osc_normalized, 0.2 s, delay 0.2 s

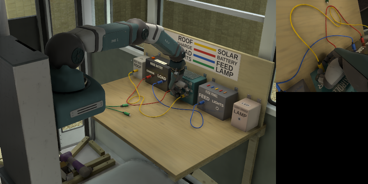R 751 121 40, 39 -52 -76, -12 79 -61, 3, tips 18 33 107, 19 56 108, 6 45 62. Base. Camera -416 -890 806, 58 68 -44, 76 -65 1

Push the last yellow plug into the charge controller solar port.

[0.013, -0.001, 0.008, 0.000, 0.000, 0.000, 1.00, 0.002, 0.019, -0.010, 0.007, -0.013, -0.014, 0.000, 0.000, 0.000, 0.000, 0.000, 0.000]
